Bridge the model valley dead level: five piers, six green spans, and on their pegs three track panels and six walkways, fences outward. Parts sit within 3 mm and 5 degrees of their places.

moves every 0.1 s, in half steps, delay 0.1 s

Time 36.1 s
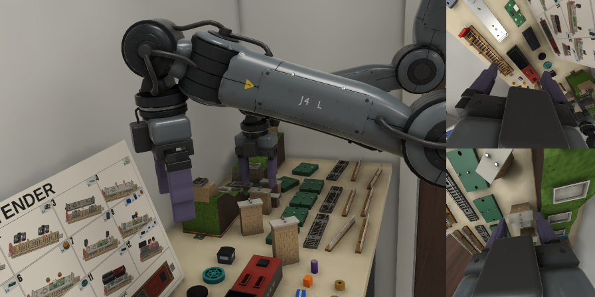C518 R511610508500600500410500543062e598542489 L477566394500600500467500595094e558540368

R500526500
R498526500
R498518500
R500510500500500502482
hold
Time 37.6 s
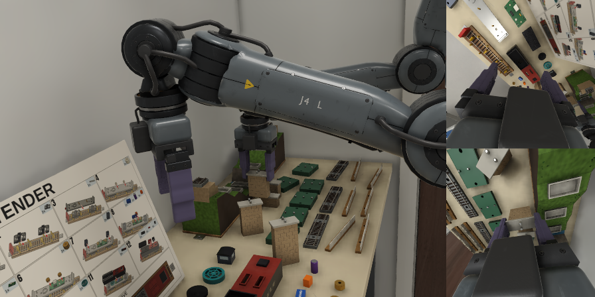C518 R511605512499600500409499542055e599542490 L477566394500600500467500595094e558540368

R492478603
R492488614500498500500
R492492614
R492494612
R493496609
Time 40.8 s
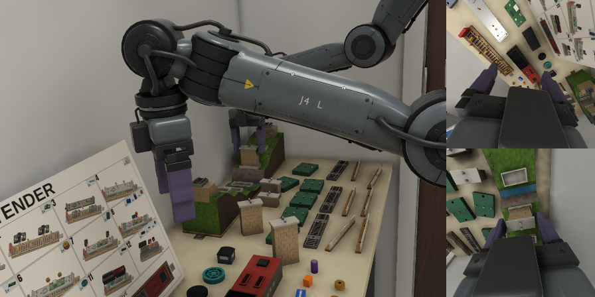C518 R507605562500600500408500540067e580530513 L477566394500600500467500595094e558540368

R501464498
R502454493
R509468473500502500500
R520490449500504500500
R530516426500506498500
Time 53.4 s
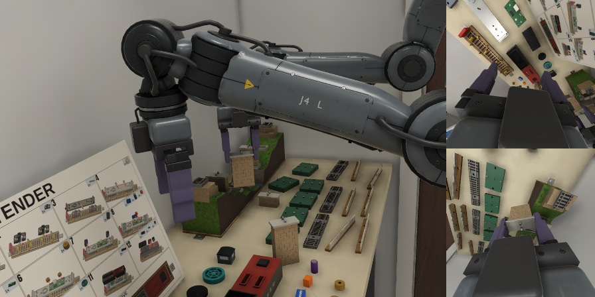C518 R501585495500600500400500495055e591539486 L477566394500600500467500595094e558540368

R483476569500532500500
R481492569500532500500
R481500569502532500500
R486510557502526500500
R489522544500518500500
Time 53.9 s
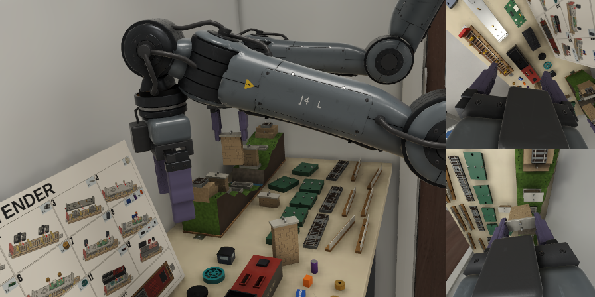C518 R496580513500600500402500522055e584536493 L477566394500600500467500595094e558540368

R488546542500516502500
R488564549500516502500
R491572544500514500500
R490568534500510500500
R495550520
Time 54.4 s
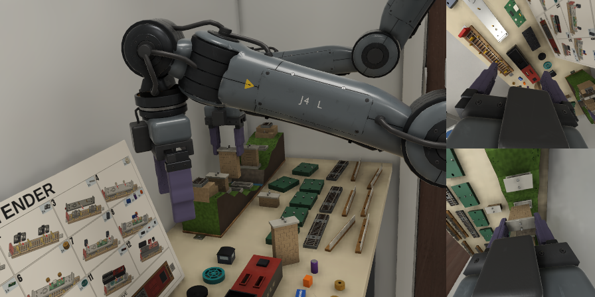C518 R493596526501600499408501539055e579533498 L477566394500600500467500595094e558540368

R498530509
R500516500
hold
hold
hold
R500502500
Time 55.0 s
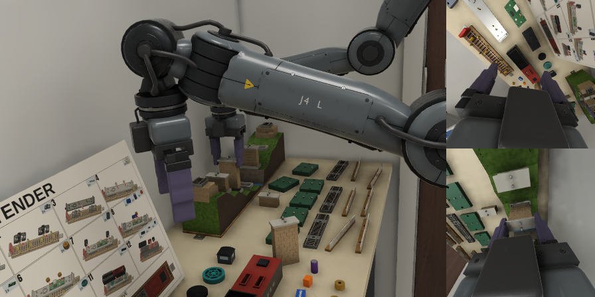C518 R493602528500600500408500539055e577532500 L477566394500600500467500595094e558540368

R498506500
R498508500
R500510500
R500510500
R500510500
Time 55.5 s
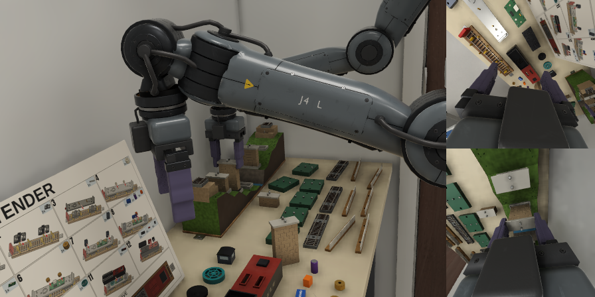C518 R492603528500600500408500539055e577531500 L477566394500600500467500595094e558540368

R500508500
R502508500
hold
hold
hold
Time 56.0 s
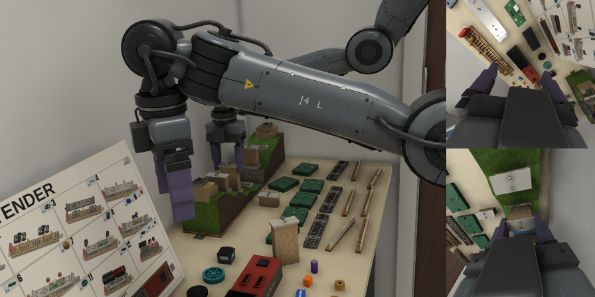C518 R493606528500600500408500539055e577531501 L477566394500600500467500595094e558540368

hold
R500502500500500500512
hold
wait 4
R500494500
R500484500
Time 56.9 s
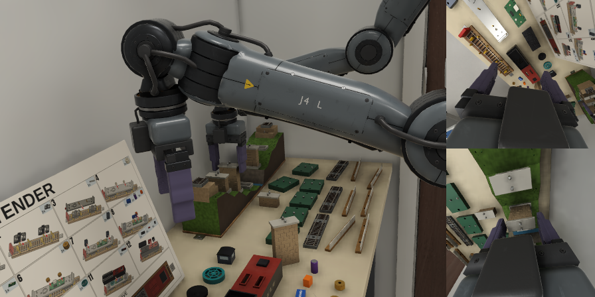C518 R493606528500600500408500539067e577531501 L477566394500600500467500595094e558540368

R501470498500500500505
R501454496
R508454475500496500500
R519470446500490500500
R530488418500484500500
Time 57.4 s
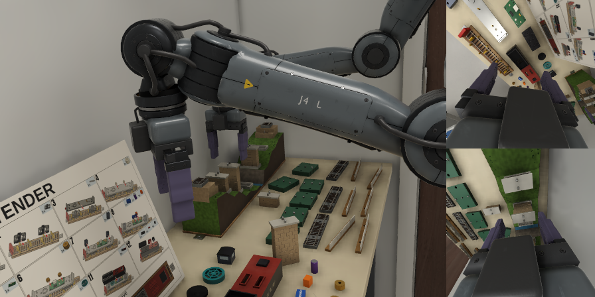C518 R494596524500600500407500537072e580533499 L477566394500600500467500595094e558540368

R536498400500478500500
R537502393500474498500
R538504391500470498500
R538504391500468500500
R540504391500466500500
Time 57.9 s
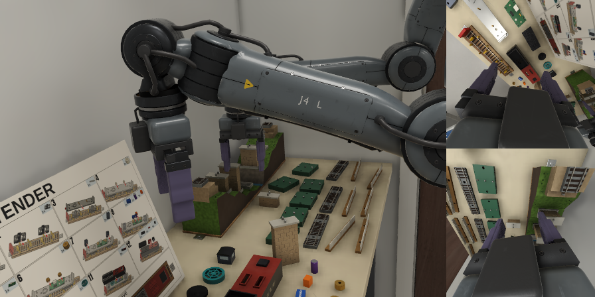C518 R503595499500600500402500517072e593540489 L477566394500600500467500595094e558540368

R538504391500468500500
R536504392500468498500
R537504393498470499500
R537504395498474500500
R535506404500478500500
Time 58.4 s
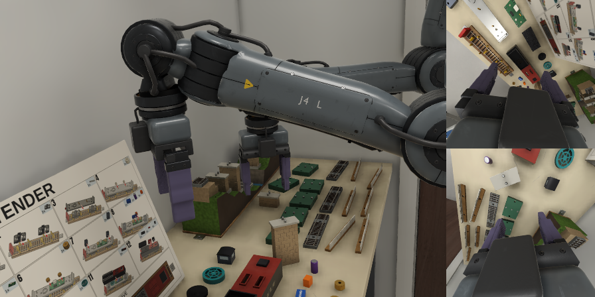C518 R513596468500600500401500486072e602543482 L477566394500600500467500595094e558540368

R527512421500484500500
R517518446498492500500
R510522475498496499500
R504516493
R500506498
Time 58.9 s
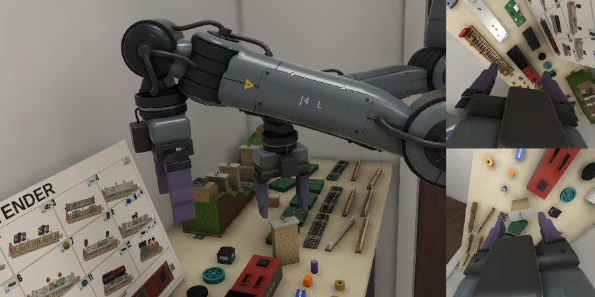C518 R520601450500600500404500473072e605543480 L477566394500600500467500595094e558540368

hold
hold
R500504500
R500510500
R500516500
R500522500
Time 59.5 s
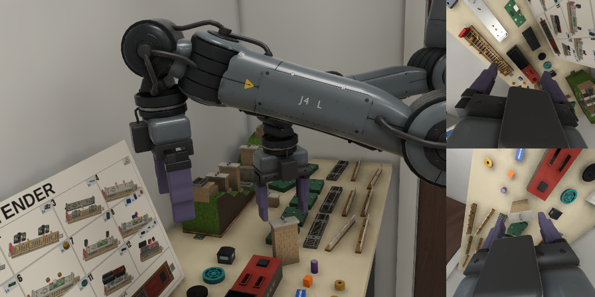C518 R520602450500600500404500473072e605543480 L477566394500600500467500595094e558540368

R500526500
R500526500
R498520500
R500512500500500500472
hold
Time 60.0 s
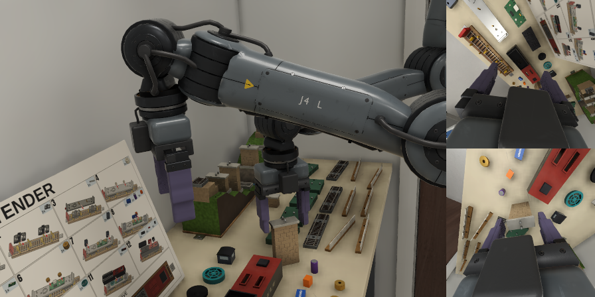C518 R520608450500600500404500473072e604543481 L477566394500600500467500595094e558540368

hold
R500500500
hold
hold
R500498500
R499488502
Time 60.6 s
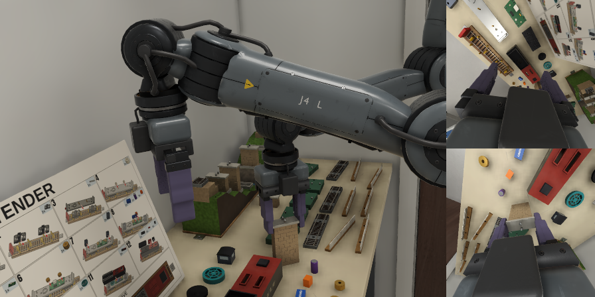C518 R520609449500600500404500473055e604543481 L477566394500600500467500595094e558540368

R498476507
R493464529500504500500
R487454555500508500500
R482452583500514500500
R479454603500518500500
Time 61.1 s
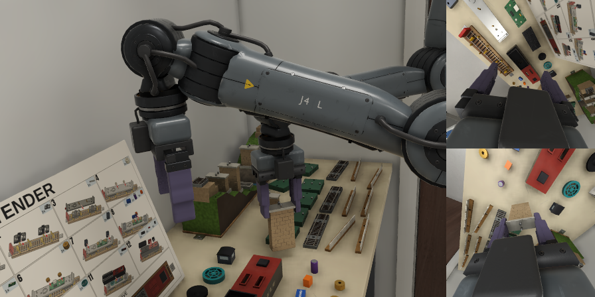C518 R518601456500600500403500476055e605543481 L477566394500600500467500595094e558540368

R477456611502522500500
R476456614502524500500
R474456614502526500500
R473456612500528500500
R475456612500528502500
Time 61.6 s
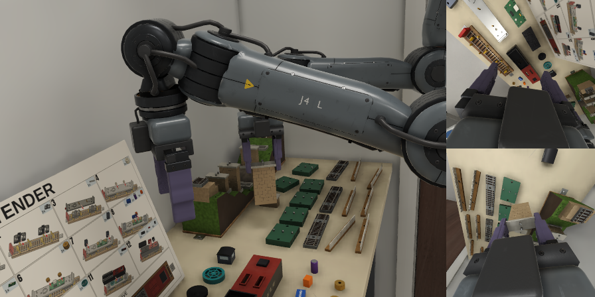C518 R512589486500600500400500498055e602542483 L477566394500600500467500595094e558540368

R477456609502526501500
R478460601502524500500
R481468587500522500500
R482480575500518500500
R485492570502516500500
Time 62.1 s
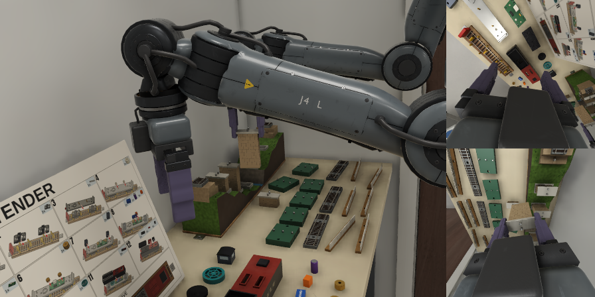C518 R506578515500600499402500522055e591539489 L477566394500600500467500595094e558540368

R485496570502514500500
R486500568500512500500
R487512555500510500500
R490530542500508502500
R492554541500506502500
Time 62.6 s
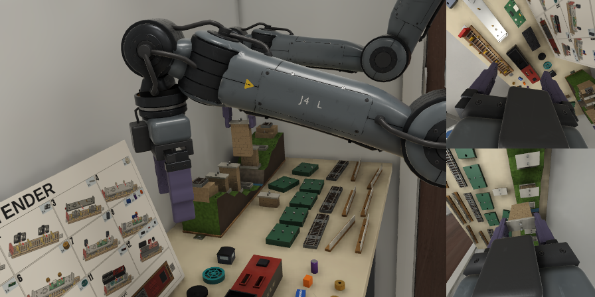C518 R502578533501600500406501534055e584536498 L477566394500600500467500595094e558540368

R492574548502506500500
R491578544502506500500
R492570533500504502500
R496552517
R499532504
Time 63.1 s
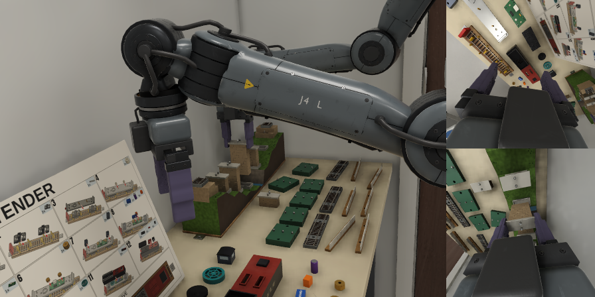C518 R500597545500600500408500539055e581532506 L477566394500600500467500595094e558540368

R500516500
hold
hold
hold
R500504498
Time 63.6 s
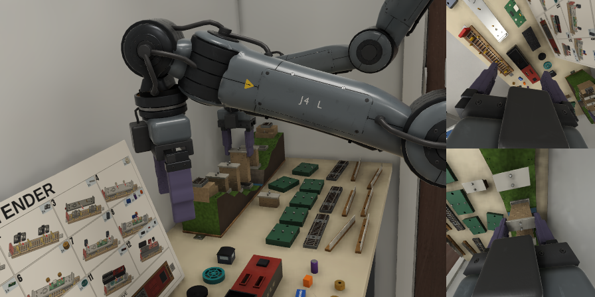C518 R500601545500600500408500539055e581532507 L477566394500600500467500595094e558540368

R500506498
R500508498
R500510500
R500510500
R498510500
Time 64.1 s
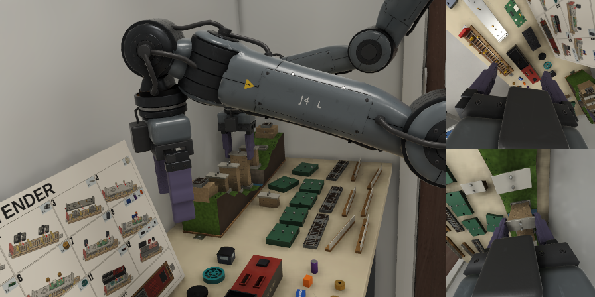C518 R500604545500600500408500539055e580532507 L477566394500600500467500595094e558540368

R498508500
R500506500
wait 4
R500502500500500500512
hold
hold
hold
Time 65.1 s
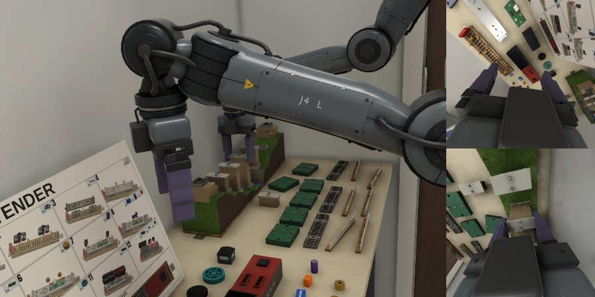C518 R500605545500600500408500539055e580531508 L477566394500600500467500595094e558540368

hold
hold
R500494500
R500486500
R500472500500500500505
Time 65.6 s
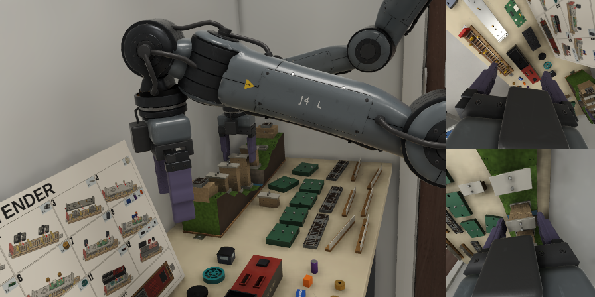C518 R500606545500600500408500539067e580531508 L477566394500600500467500595094e558540368

R500454500
R506452492
R516464475
R529486451
R542504431500502498500
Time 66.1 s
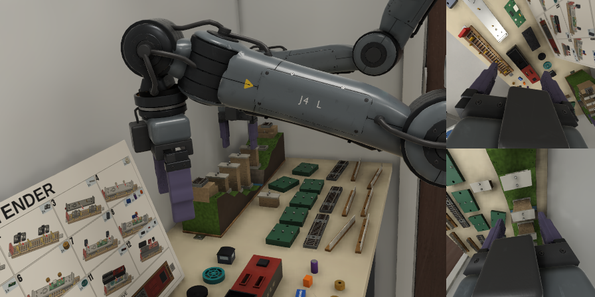C518 R502595543500600500408500539072e583534504 L477566394500600500467500595094e558540368

R551520419
R554530414500502500500
R547542426500502500500
R534556446
R519564470
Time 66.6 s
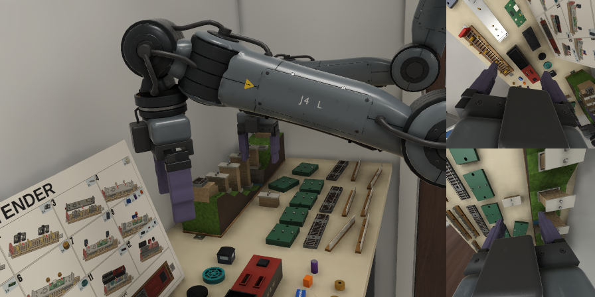C518 R515601522500600500409500541072e600542493 L477566394500600500467500595094e558540368

R508566490
R502554500e496500499
R500534500
R500518498
R500506500
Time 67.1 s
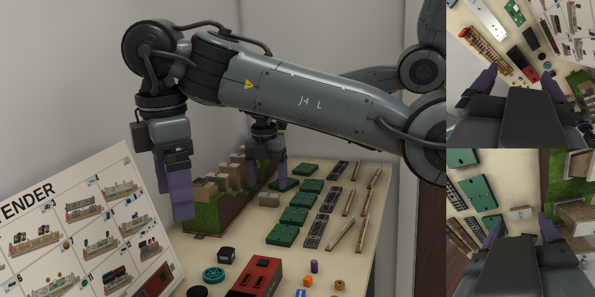C518 R517616518500600500409500541072e602542492 L477566394500600500467500595094e558540368

hold
R500500500
hold
R500502500
R500506500
R500514500
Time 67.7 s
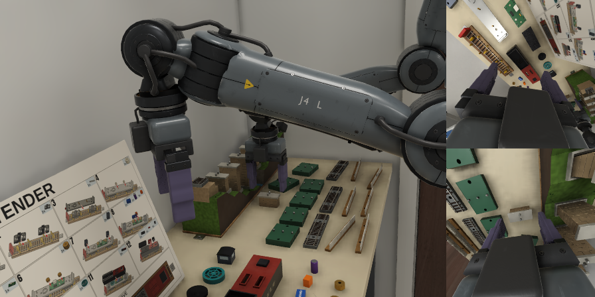C518 R517617518500600500409500541072e602542492 L477566394500600500467500595094e558540368

R500520500
R500526498
R500528500
R500522500
R500514500
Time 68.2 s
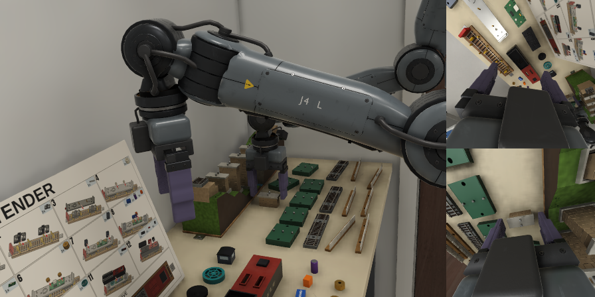C518 R517623517500600500409500541072e600542493 L477566394500600500467500595094e558540368

R498508500500500500472
R500504500
hold
hold
hold
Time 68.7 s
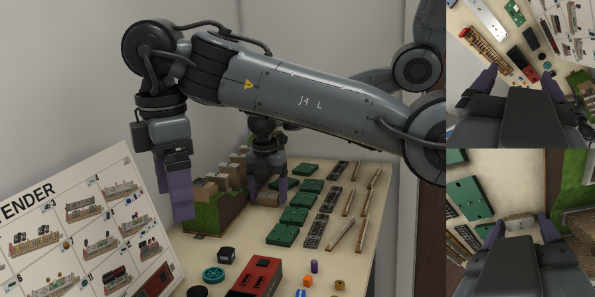C518 R517625518500600500409500541072e599542493 L477566394500600500467500595094e558540368

hold
hold
hold
R500494500
R500484502
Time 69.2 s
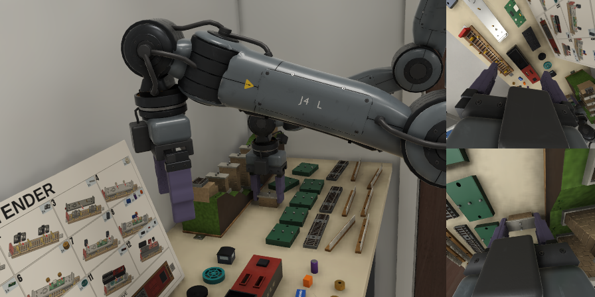C518 R517625517500600500409500541055e599542493 L477566394500600500467500595094e558540368

R501466510
R498446525
R497428544
R496416563
R496414573
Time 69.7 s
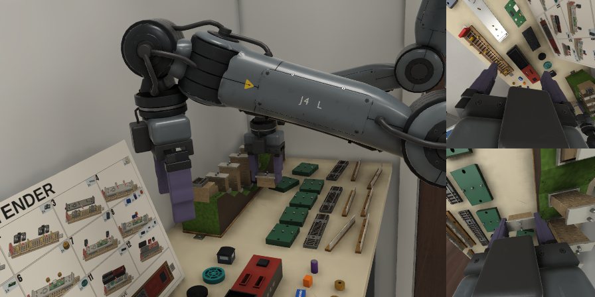C518 R517613523500600500409500541055e601542494 L477566394500600500467500595094e558540368

R497418575
R498434571
R497460569
R497482577500498500500
R495494594
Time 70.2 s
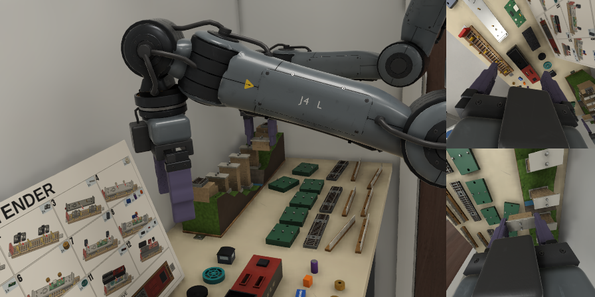C518 R516594545500600500409500541055e595540499 L477566394500600500467500595094e558540368

R495500609
R495506617
R496516606
R497526585
R498530556
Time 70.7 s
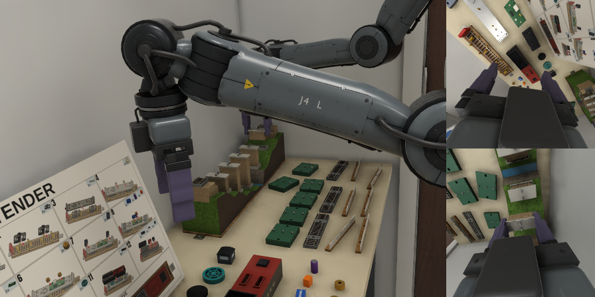C518 R515596574500600499408501540055e585531517 L477566394500600500467500595094e558540368

R499528527
R500522506
R500510500
hold
R500500500500498500500
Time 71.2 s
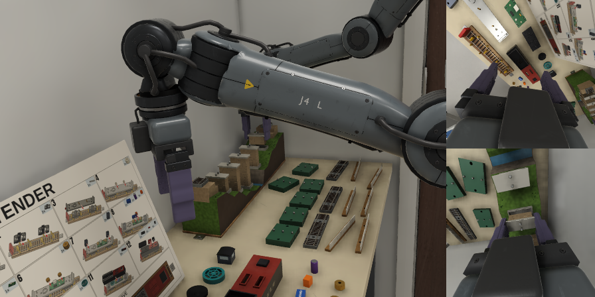C518 R515601580500600500408500540055e582525524 L477566394500600500467500595094e558540368

hold
hold
R500504498
R500508498
R500510500
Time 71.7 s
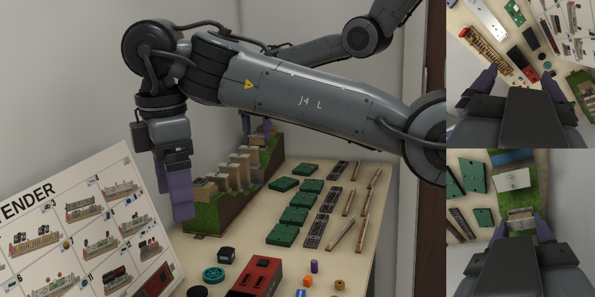C518 R515602579500600500408500539055e582525524 L477566394500600500467500595094e558540368

R498510500
R500510500
R500510500
R500510500
R500508500
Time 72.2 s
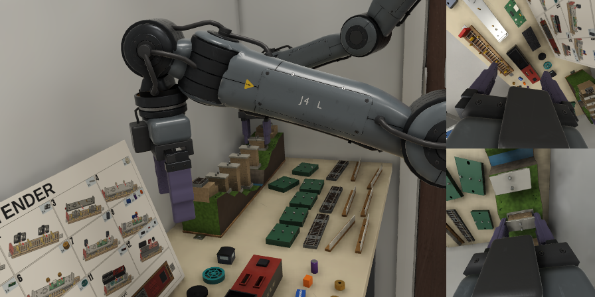C518 R515605579500600500408500539055e581525524 L477566394500600500467500595094e558540368

hold
hold
R502502500500500500512
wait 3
R500502500
hold
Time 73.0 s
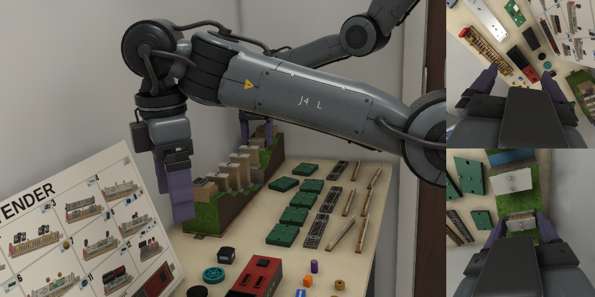C518 R515606579500600500408500539067e581524525 L477566394500600500467500595094e558540368

hold
R500488500
R500476500
R501462498500500500503
R505452488
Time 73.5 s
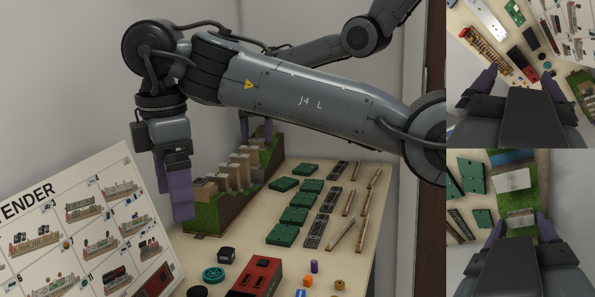C518 R515602579500600500408500540067e582525524 L477566394500600500467500595094e558540368

R517462461
R530482430
R538502406
R543514394500502500500
R544526391
